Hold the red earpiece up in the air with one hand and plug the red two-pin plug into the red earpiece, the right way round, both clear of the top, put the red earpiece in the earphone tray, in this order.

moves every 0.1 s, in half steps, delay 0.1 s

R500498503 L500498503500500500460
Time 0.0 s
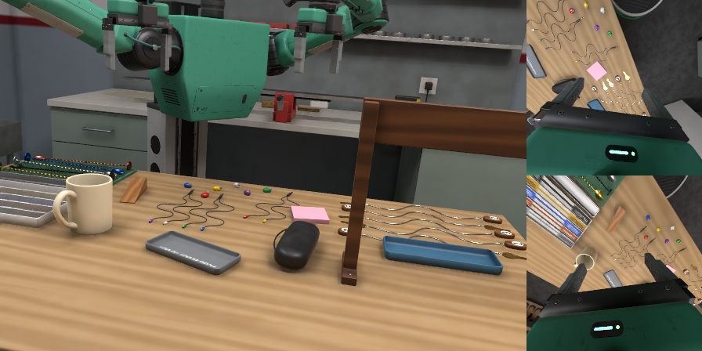C516 R439518496500600499574500567110e351473524 L532514520500600500574500567110e575475602

L497498503500496500460
L491500502500488500460
L483500502500478500473
L473500500500468500500
L463500499500458500500
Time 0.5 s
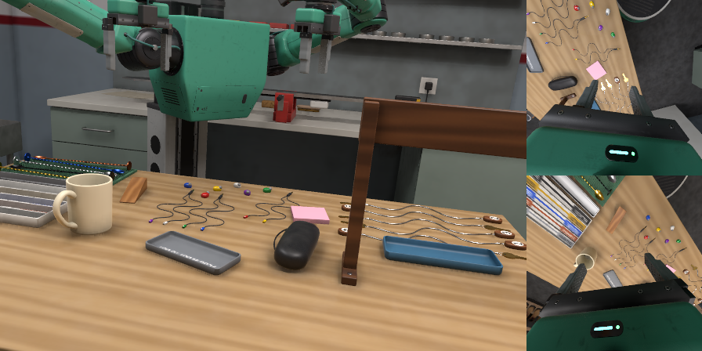C516 R439518496500600500574500567110e351473524 L528515520500600501562499578060e573474600

L453504497500446500500
L449506498499438501500
L449508498499438501500
L452510498500438500500
L451514497500438500500e464486482
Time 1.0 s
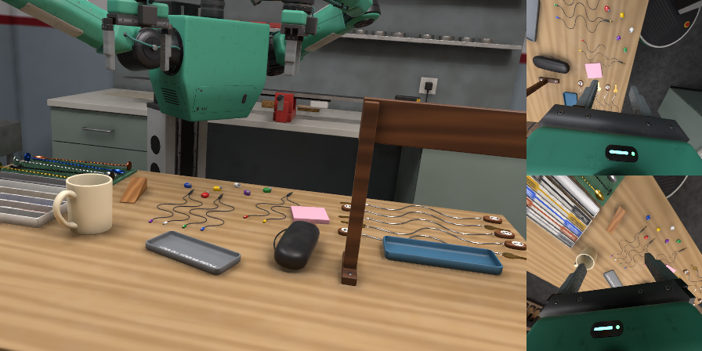C516 R439518496500600500574500567110e351472524 L515517518500600501511499599060e565471596

L451516497500438500500e464486484
L452518498500438500500
L455520498499438501500
L456522497499438501500
L456524497500438500500
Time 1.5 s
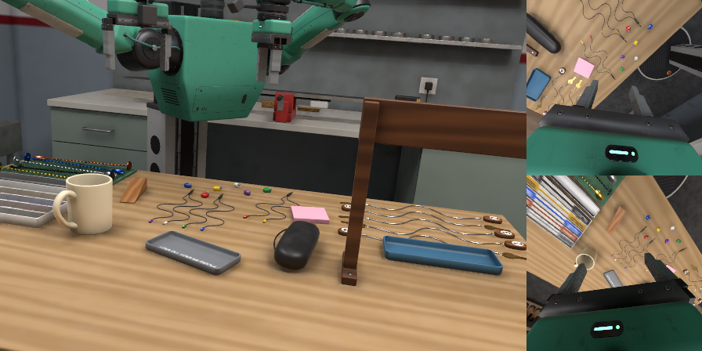C516 R439518496500600500574500567110e351472524 L503522516500600501458499591060e558468593

L459526497499438499500
L460528498497438500500
L462532500499438501500e467496484
L463534499500438500500e464498484
L465534500500440500500e464500484
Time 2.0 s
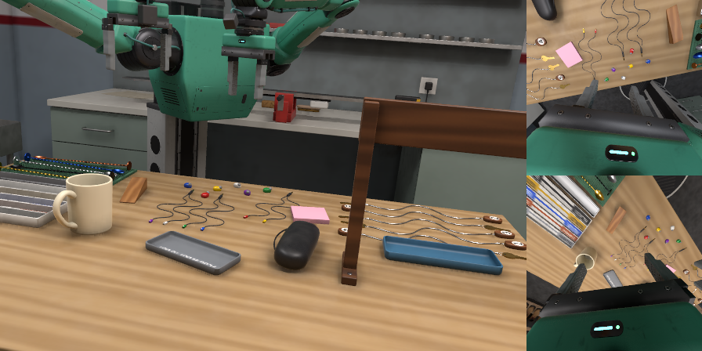C516 R439518496500600499574500567110e351472524 L491532515500600500412500547060e548467588

L466536499499438501500
L469536499499438501500
L472540499500438500500
L473542500500438500500
L474542502500438500500
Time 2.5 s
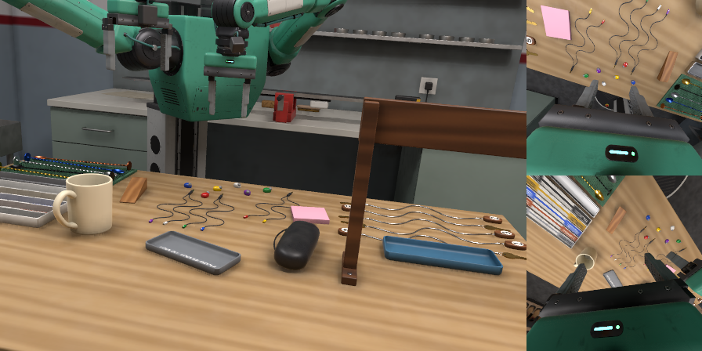C516 R439518496500600500574500567110e351472524 L482544514500600500401500489060e539467585

L479542501500436500500e488532481
L482544501499438501500e500548476
L484546501499438501500e504554478
L486546502500438500500e499552479
L486548502500438500500e501554480
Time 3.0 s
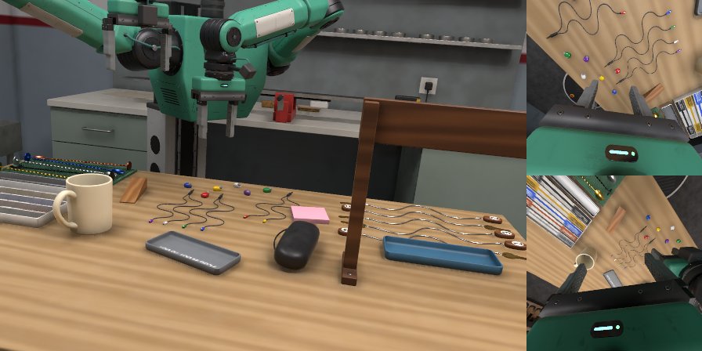C516 R439518496500600500574500567110e351472524 L478556513500600500424500435060e538478580

L489546502500440500500e496542484
L494544503500444500500e499542487
L497536503500452500500e500540489
L497528503500462500500
L499520501500472500500
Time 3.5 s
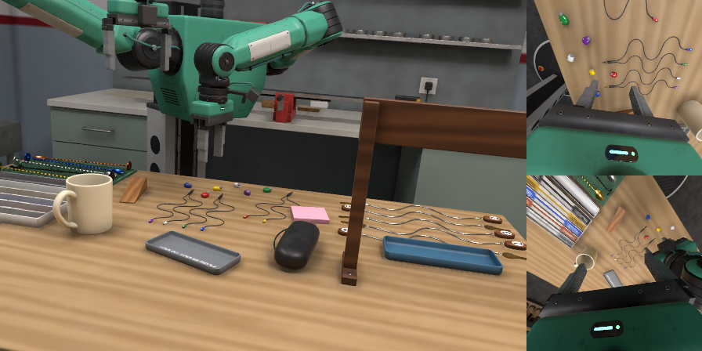C516 R439518496500600500574500567110e351472524 L476568513500600500464500407060e538487577

L497514503499480501500e499516496
L498508504499488501500e502516496
L501502504500496500500e500512497
hold
hold
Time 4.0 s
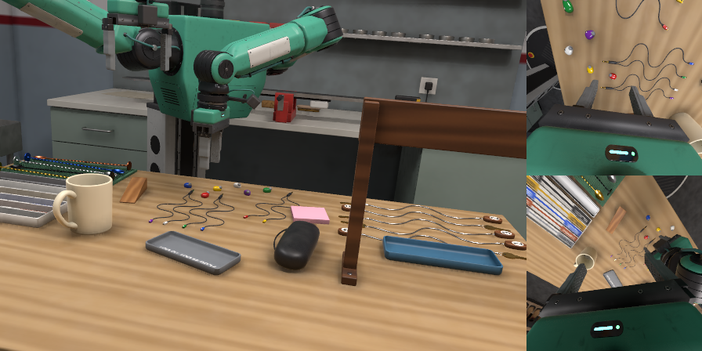C516 R439518496500600500574500567110e351472524 L475570513500600500474500404060e539490576

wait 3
L501496504
L500496506
hold
hold
L500500503500500500471
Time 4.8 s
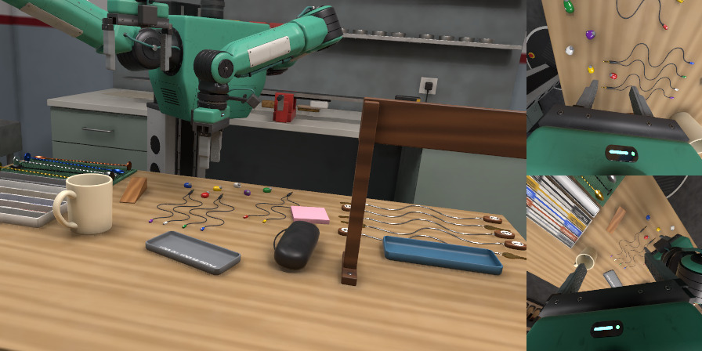C516 R439518496500600500574500567110e351472524 L475570513500600500474500404060e539489576

L500510506500502500500
L500524508499504499500
L498538510499506499500
L495548510500506500500
L497548508e500544492
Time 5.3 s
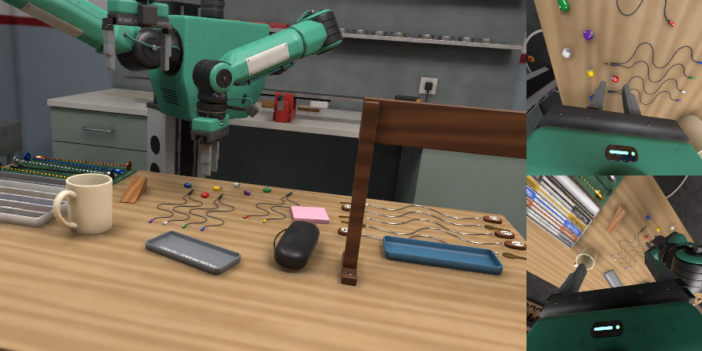C516 R439518496500600500574500567110e351472524 L475578514500600500470500405031e539493575

L500540506e506546495
L501530504e502534496
L500518503e497520497
L500508503e499512499
hold
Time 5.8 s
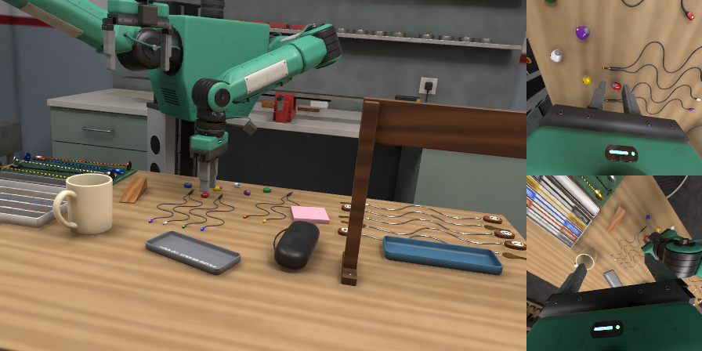C516 R439518496500600500574500567110e351472524 L475586515500600500470500405031e540501575

hold
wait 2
L501500501500502500500
L503504500
L503506500
L501506499
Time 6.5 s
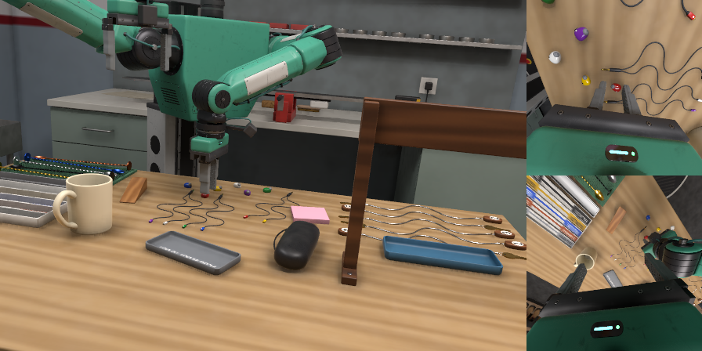C516 R439518496500600500574500567110e351472524 L475587514500600500469500405031e540502574

L501508499e499518499
L501508501500502500500e503522500
L500506503
L500504503
L497504503
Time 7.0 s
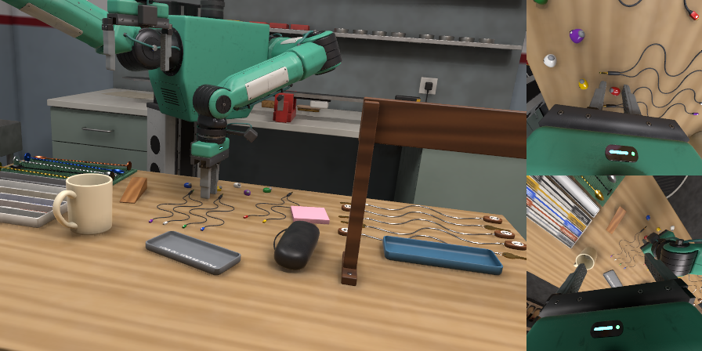C516 R439518496500600500574500567110e351472525 L475589514500600500468500405031e540505574

L497504503e500516500
L497502503e499518499
L500498503e497500500
Le497498500
hold
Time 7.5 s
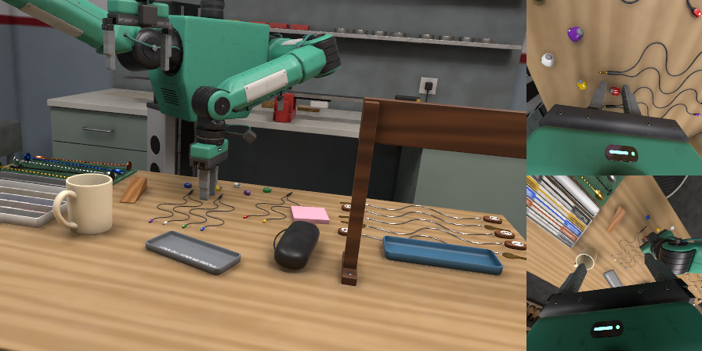C516 R439518496500600499574500567110e351472524 L475590514500600500468500405031e540506574

hold
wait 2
L500498500
L501498499500500500469e500514500
hold
L501498501
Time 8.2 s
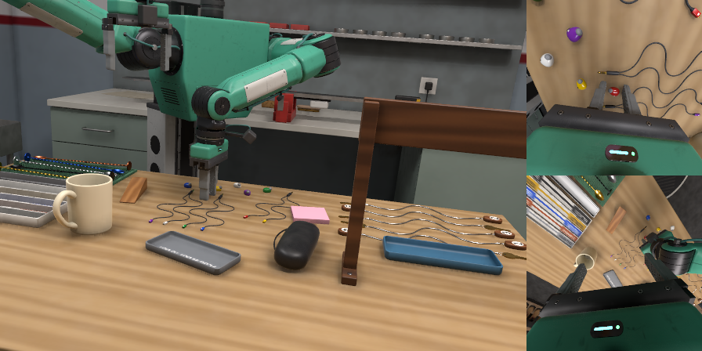C516 R439518496500600500574500567110e351472524 L475590513500600500468500405029e540507574

hold
L500496503
L500486503
L500474503
L501456501
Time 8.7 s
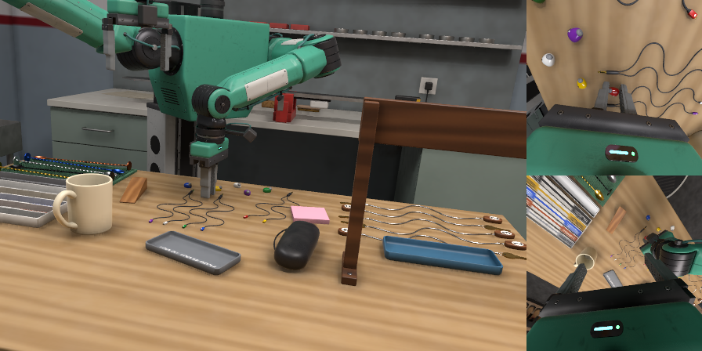C516 R439518496500600500574500567110e351472524 L475587513500600500468500405020e540506574

L507442502497500500500
L531438498494504500500
L560442497493508501500
L581458493490512501500
L595476491487514501500
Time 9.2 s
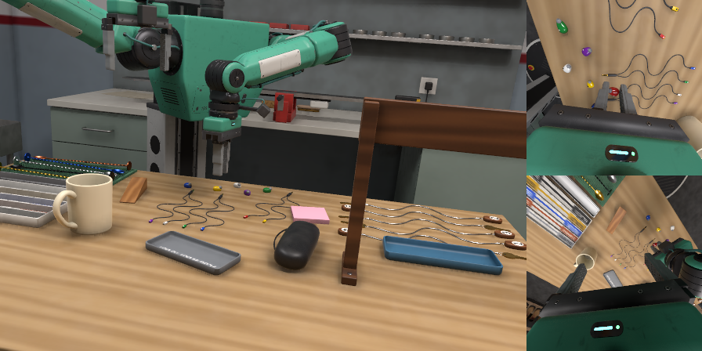C516 R439518496500600500574500567110e351472524 L484573512500600496464496407020e547498577

L598484488487514501500
L597482490487514501500
L595482491487514501500
L598482491486514499500
L598482491486514499500
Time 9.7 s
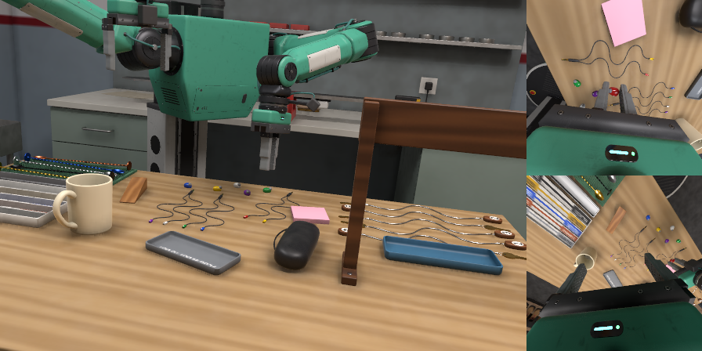C516 R439518496500600500574500567110e351472524 L513569508497598482450483415020e571495591

L599482490487514501500
L597484490487514501500
L598484491486514499500
L595482491486514499500
L595482491487514501500
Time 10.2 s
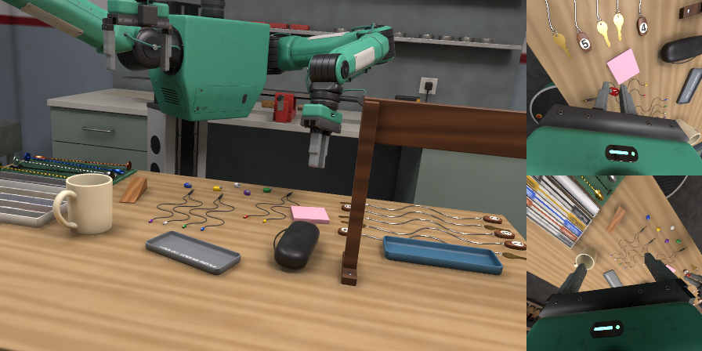C516 R439518496500600500574500567110e351473524 L540564505493595470439473425020e585497604

L597482493487514501500
L594484492487514501500
L581486493487512501500
L564488496490510501500
L545490496493506498500
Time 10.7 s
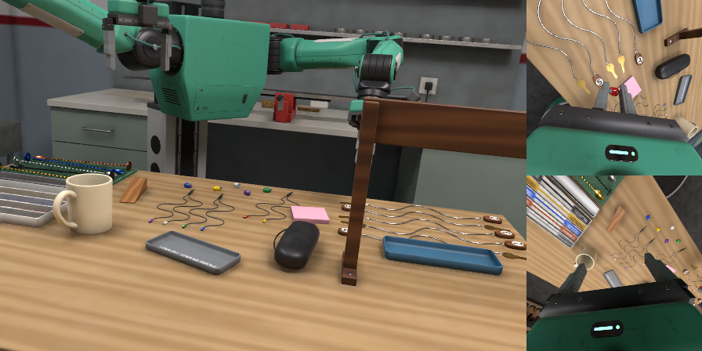C516 R439518496500600500574500567110e350473524 L564560502488591461431464437020e594502614

L528494498496504498500
L514494501497502500500
hold
hold
hold
hold
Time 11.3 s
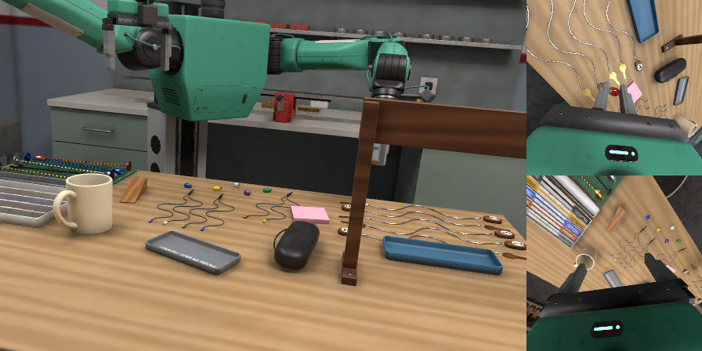C516 R439518496500600500574500567110e350473524 L568559502488591460430463439020e595503615

R497500503
R496502501501502499500
R493504498503502497500
R489508497503502497500e493514501
R487514495504502496500e490518501
R487516495504502496500e490524498
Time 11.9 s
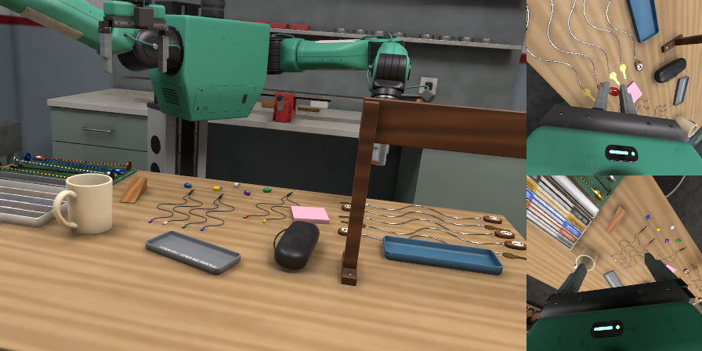C516 R437520495502600502575497566110e348477525 L567559502488591460430463439020e595503615

R486520494506504495500e489532497
R486526494507504493500
R489530494507502493500
R492534494507500493500e495548488
R497538497510500493500e496556484
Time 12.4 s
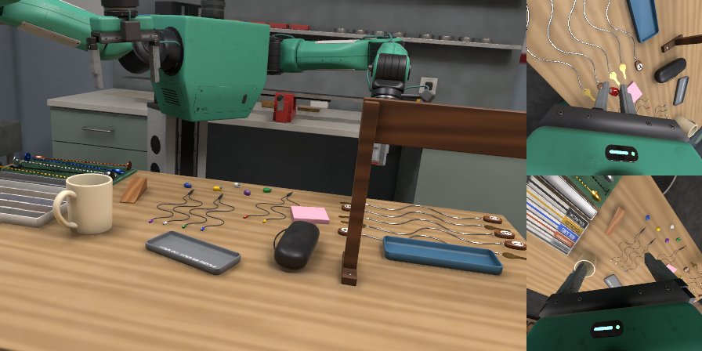C516 R434528492509599509576488564110e344489523 L567559502488591460430463439020e595503615

R503544497510498493500e501562480
R509546498510496493500e507562478
R517548501510494493500e512570472
R527548505512490495500e520572465
R534548507512488495500e530568462
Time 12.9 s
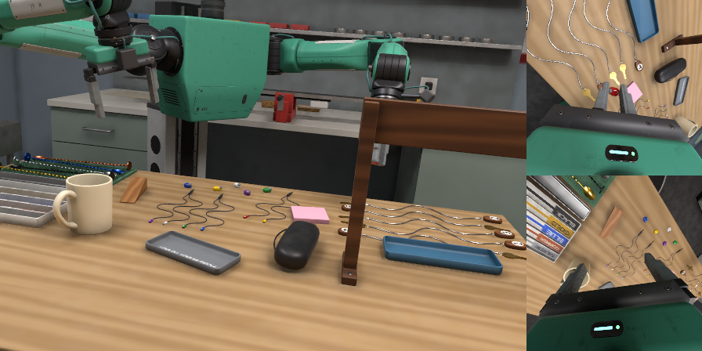C516 R436541491514597519572476565110e346505518 L567559502488591460430463439020e595503615

R541548509510486496500e536566462 Le496502498
R549544512507484496500e544562457
R556538514506480497500e553552454
R560538515506478500500e557540453
R563532518503478503500e569528450
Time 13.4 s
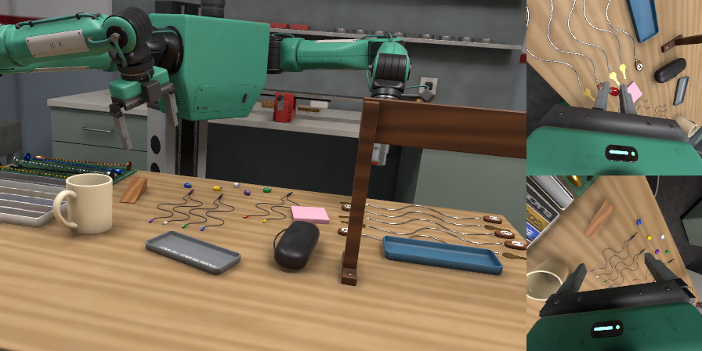C516 R450554493513594530560468573110e358519507 L567559502488591460430463439020e595503615

R563526518501476504500e568522453
R561524519497474506500e573510455
R560520518495474507500e577498456
R557514518493474510500e577490459
R552510515491476511500e575478463
